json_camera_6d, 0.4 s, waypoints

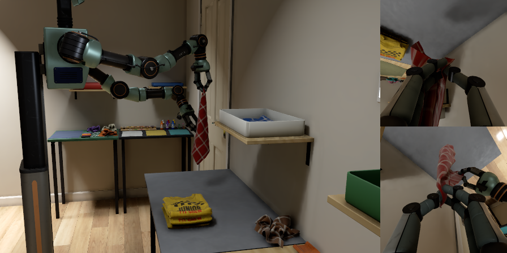R 72 -193 1713, 13 95 28, -84 -4 54, 0, tips 0 -5 145, 12 6 146, -12 4 147. L 34 12 1835, 46 86 -24, 69 -17 71, 0, tips 0 6 145, 12 -2 147, -12 -1 147. Base. Camera 1413, 1 -98 -18
{"right": {"position": [0.072, -0.193, 1.713], "rotation": [-0.529, 0.306, -0.791, -0.838, -0.041, 0.544], "gripper": 0.000, "thumb": [0.000, -0.005, 0.145], "index": [0.012, 0.006, 0.146], "middle": [-0.012, 0.004, 0.147]}, "left": {"position": [0.034, 0.012, 1.835], "rotation": [-0.562, 0.488, 0.667, 0.688, -0.172, 0.705], "gripper": 0.000, "thumb": [0.000, 0.006, 0.145], "index": [0.012, -0.002, 0.147], "middle": [-0.012, -0.001, 0.147]}, "base": [0.000, 0.000, 0.000]}

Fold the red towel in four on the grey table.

{"right": {"position": [0.082, -0.185, 1.715], "rotation": [-0.362, 0.313, -0.878, -0.921, 0.023, 0.388], "gripper": 0.000, "thumb": [0.000, 0.020, 0.130], "index": [0.012, -0.011, 0.137], "middle": [-0.012, -0.018, 0.136]}, "left": {"position": [0.024, -0.026, 1.879], "rotation": [-0.569, 0.364, 0.737, 0.722, -0.210, 0.660], "gripper": 0.001, "thumb": [0.000, -0.019, 0.130], "index": [0.012, 0.019, 0.135], "middle": [-0.012, 0.019, 0.135]}, "base": [0.000, 0.000, 0.000]}
